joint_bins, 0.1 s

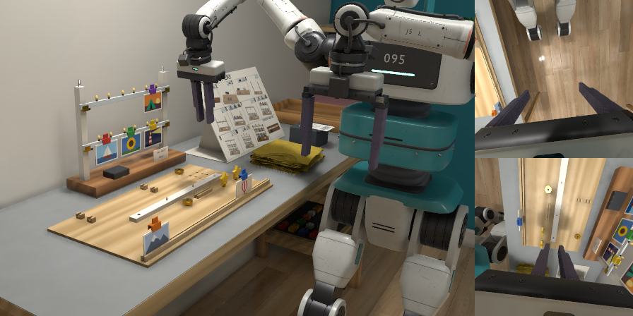R joints 29 132 -45 123 -63 76 1, 195 -497 213, -19 -1 -98, 1 -100 1, 23. L joints 103 11 -86 85 102 -97 76, 440 -5 262, 0 0 -100, 0 100 0, 128. Torso joints 343. Base. Camera 1376 334 574, -81 -49 -31, -53 85 3

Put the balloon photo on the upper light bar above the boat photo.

115 119 142 136 124 127 148 46 128 128 128 128 128 128 128 255 128 128 128 128
